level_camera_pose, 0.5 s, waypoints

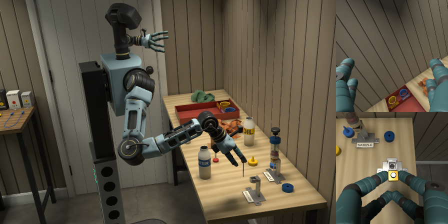R 228 719 1204, 54 84 8, 14 0 -99, 11, tips 19 -11 130, 19 15 131, -19 5 130, -19 -6 130. L -50 387 2039, 98 7 -18, -20 43 -88, 112, tips 19 66 131, 19 -66 131, -19 -66 131, -19 66 131. Base. Camera 902, -3 38 93, 100 8 0
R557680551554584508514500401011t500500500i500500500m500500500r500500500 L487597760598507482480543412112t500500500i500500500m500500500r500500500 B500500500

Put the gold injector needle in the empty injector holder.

R567681553553584506512500401000t500509496i500483492m500487494r500513494 L488597760
